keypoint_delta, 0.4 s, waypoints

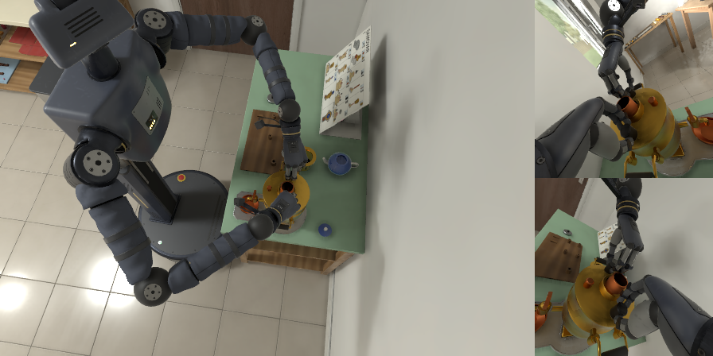R 71 1060 365, 13 98 16, 61 -21 76, 19, tips 15 30 124, 24 64 125, 6 64 125, -10 43 56, -22 42 51. L 91 1061 489, 4 98 -21, -16 21 97, 19, tips 15 -30 124, 25 -65 126, 6 -63 125, -11 -43 56, -22 -42 51. Base. Camera 1313, 1 92 40, 100 -1 0

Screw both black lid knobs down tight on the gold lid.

R497500503512497508501503479t500521492i498486496m500489496r500499500l501499500 L499501500502497486497503513t498482494i497514495m500506498r500500500l501501501
